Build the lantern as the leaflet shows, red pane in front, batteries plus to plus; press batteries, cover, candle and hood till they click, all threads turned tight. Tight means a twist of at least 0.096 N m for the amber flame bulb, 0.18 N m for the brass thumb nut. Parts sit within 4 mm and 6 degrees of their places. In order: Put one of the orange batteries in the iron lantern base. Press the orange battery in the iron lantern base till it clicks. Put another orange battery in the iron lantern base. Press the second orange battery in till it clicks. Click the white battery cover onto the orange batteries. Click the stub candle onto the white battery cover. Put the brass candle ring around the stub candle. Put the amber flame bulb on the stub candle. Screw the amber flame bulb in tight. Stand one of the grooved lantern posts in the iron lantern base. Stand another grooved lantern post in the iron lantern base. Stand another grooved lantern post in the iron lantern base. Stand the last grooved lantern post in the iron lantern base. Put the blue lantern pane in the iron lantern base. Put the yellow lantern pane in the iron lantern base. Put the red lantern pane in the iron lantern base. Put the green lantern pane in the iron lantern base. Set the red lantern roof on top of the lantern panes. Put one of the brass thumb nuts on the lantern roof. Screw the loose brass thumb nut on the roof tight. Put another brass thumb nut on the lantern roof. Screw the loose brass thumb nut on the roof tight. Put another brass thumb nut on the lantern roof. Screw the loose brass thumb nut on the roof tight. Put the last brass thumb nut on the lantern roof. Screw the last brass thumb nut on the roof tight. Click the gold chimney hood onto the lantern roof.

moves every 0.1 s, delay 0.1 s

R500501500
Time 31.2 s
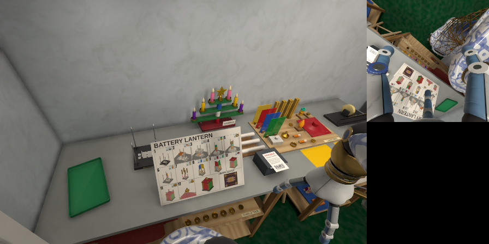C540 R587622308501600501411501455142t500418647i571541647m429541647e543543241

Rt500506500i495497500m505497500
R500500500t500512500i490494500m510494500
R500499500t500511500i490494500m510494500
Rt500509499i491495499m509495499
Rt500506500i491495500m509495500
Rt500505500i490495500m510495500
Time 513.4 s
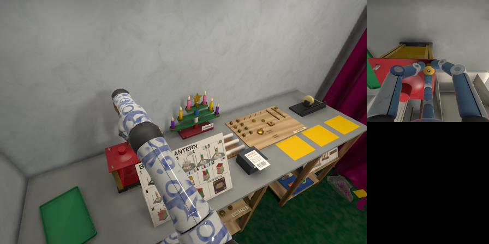C540 R435663408499600500600501493017t500485646i516507646m484510646e475590338

R501501500500514499500i475500488m518483487
R502501500500519499500
R501501500500514500500i475501488m517481487
hold
Ri474502488m517479487
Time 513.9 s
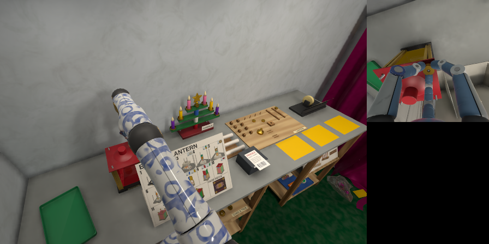C540 R435663408499600500595501470017t500486646i516506645m485512646e475591338

R501501499
R500501500500500500500
Rt501514492m516478486
hold
hold
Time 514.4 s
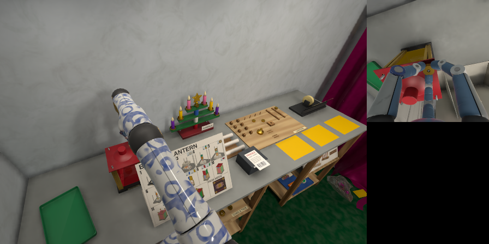C540 R435663408499600499596501470017t500486646i515506645m484511646e475591338

hold
Rt500508496i486501494m510487493
Rt500501500i499500500m501499500
Rt500499500i501501500m499500500
Rt500499500i501501500m499500500
Rt500498500i501502500m498500500
Rt500498500i501502500m498500500
Rt500493500i503505500m495501500
Ri503505500
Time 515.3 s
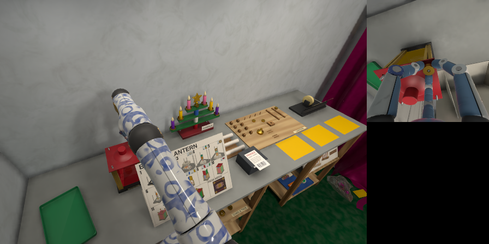C540 R435663408499600500595501470024t500482646i519508646m482513647e475591338

Rm498500500
Ri501502501m500499500
R502495500500499500500
R505484500500497500500
R513475500500493500500t500498501i501501500m499500500
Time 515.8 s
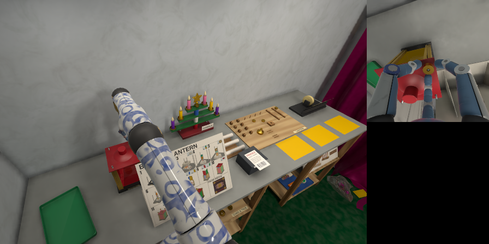C540 R435661408499600500596501471032t500477646i521512647m479513647e475591338

R525474500500487500500
R534475500500483500500
R537475500500481500500t500499500
R537475500499480500500
R537476501499481500500
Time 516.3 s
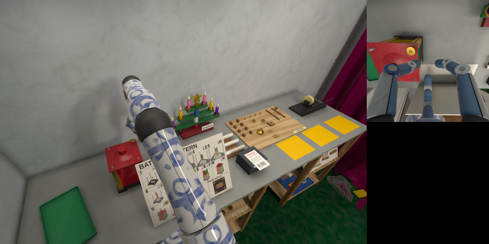C540 R450647409499600500600501498035t500475647i522513647m478513647e482576335

R536479501500481499500
R534484502500480499500
R530492503500480500500
R528502505499481500500
R524510506500481499500
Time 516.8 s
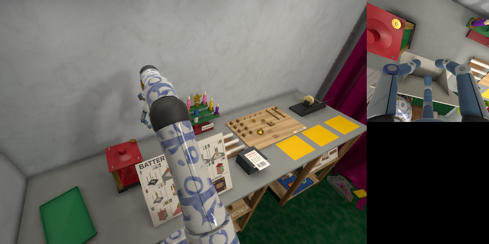C540 R468638410499600500594501534035t500474647i522513647m478513647e492567333

R522517508500481499500
R520524508500481500500
R518529510500481500500
R517531510500480500500
R516533510500480500500
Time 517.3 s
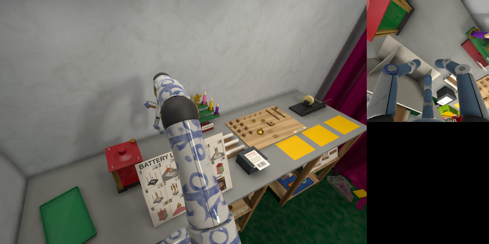C540 R480651415500600499573501568035t500474647i522513647m478513647e499570339

R516533510500481500500
R516532510501481500500
R516532510501481501500
R516533510500481501500
R517533511500481500500
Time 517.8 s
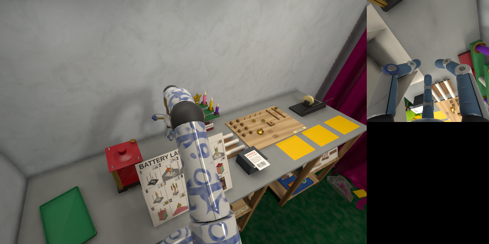C540 R488667420500600499548501588035t500474647i522513647m478513647e503577344

R516533510501480500500
R516532510501480500500
R517532510501481500500
R515529509500483500500
R511522507500487500500
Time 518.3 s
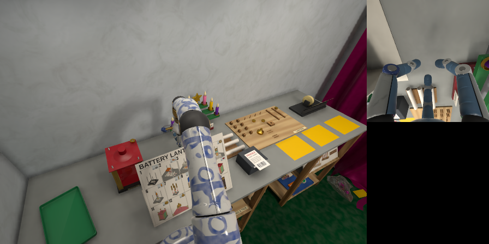C540 R497684426500600500514500599035t500474647i522513647m478513647e509590351

R506513504501492500500
R502506502
hold
R500501500
hold
B500499500
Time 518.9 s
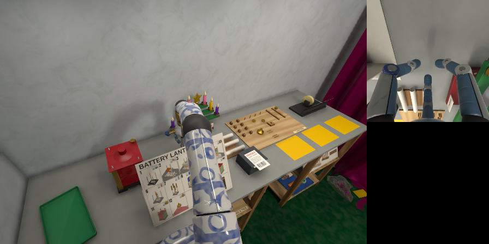C540 R499688427500600500504500600035t500474647i522513647m478513647e511595353

B500496500
B500491500
B500486500
B500481500
B500476500
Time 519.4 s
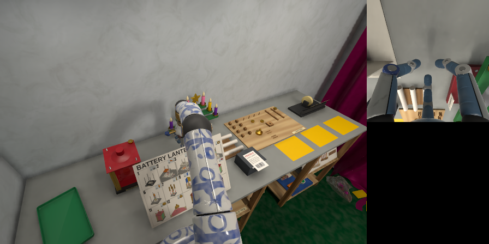C540 R499688427500600500504500600035t500474647i522513647m478513647e511595353

B501471500
B501467499
B500462499
B500458500
B500454500
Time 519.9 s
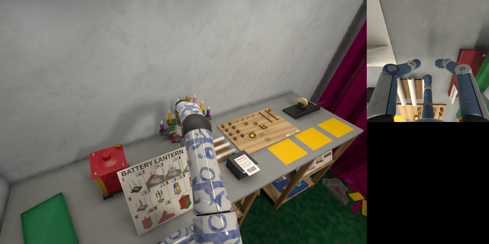C540 R499688427500600500504500600035t500474647i522513647m478513647e511595353

B501451499
B501448499
B500446500
B500443500
B501441499
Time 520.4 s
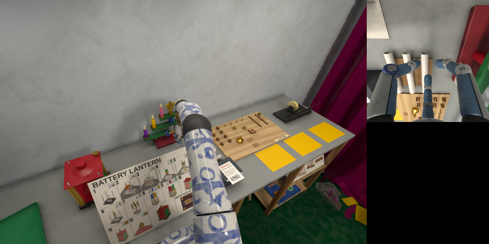C540 R499688427500600500504500600035t500474647i522513647m478513647e511595353

B501439499
B500438500
B500437500
B501437499
B501438499
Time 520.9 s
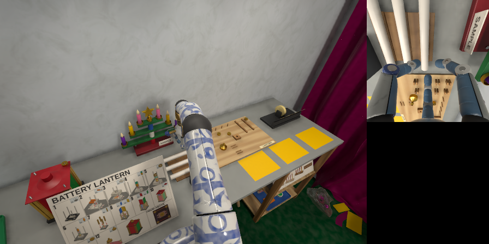C540 R499688428500600500504500600035t500474647i522513647m478513647e510595353

B501438500
B500439500
B500441499
B500443499
B501445500
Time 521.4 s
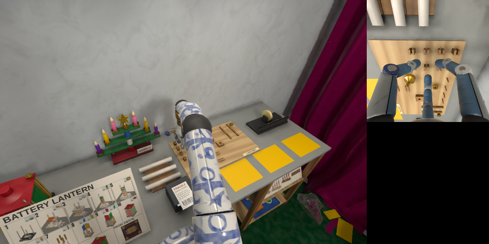C540 R499688427500600500504500600035t500474647i522513647m478513647e510595353

B501447500
B501450500
B500454499
B500458499
B500462500
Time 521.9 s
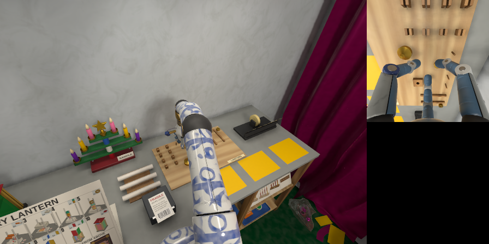C540 R499688427500600500504500600035t500474647i522513647m478513647e510595353

B501466500
B500470500
B500475500
B500480500
B500485500
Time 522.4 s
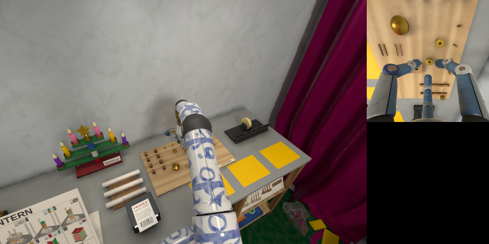C540 R499688427500600500504500600035t500474647i522513647m478513647e510595353

B500490500
B500495500
hold
hold
hold
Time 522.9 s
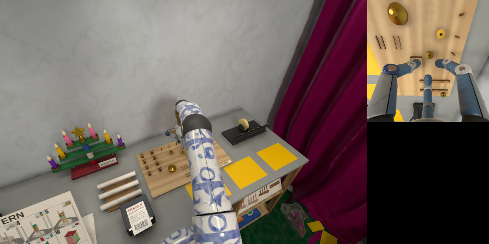C540 R499688427500600500504500600035t500474647i522513647m478513647e511595353

R499516503
R497528505500501500500
R497522504
R499508502
hold
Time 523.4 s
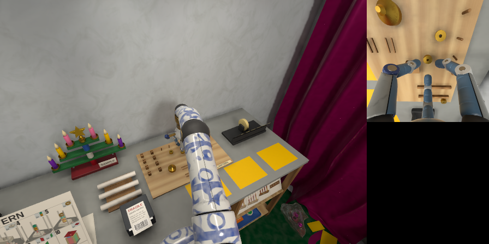C540 R498696429500600500505500600035t500474647i522513647m478513647e510602355

hold
hold
hold
hold
R501512499500500501500
R501522499501500501500
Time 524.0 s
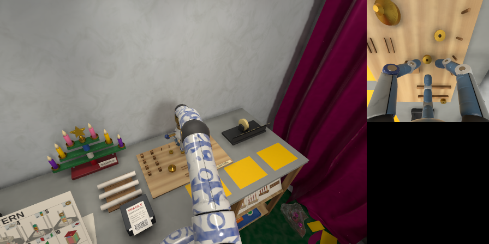C540 R498696429500600500505500600035t500474647i522513647m478513647e510602355

R501525499
R500522499
R500516500
R500509500
R500504500
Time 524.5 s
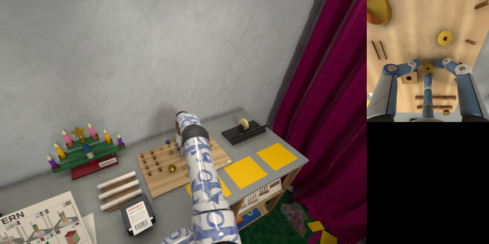C540 R498706429499600501505499600035t500474647i522513647m478513647e510608356

R500502500
Rt500503500i498498500m503498500
Rt500505500i496497500m504497500
Rt500506500i496497500m505497500
Rt500506500i495498500m505497500
